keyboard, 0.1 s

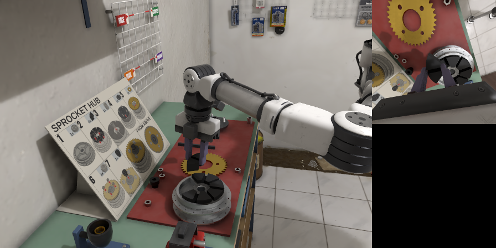R 4 436 717, -8 100 0, 84 7 -54, 33. Base. Camera 558, -2 42 91, 100 5 0

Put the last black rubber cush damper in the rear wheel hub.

> a7 f5 s15 q4 l2 x10
